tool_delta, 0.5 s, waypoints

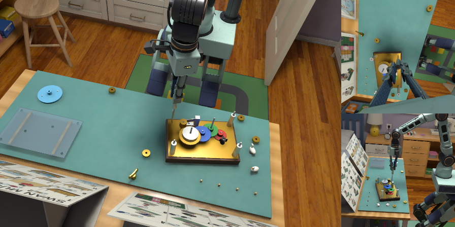R 68 589 532, 0 100 0, -25 0 97, 14. Base. Camera 772, 7 79 61, 100 -9 0

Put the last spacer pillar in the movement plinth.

R500499506501501500486 B500500500
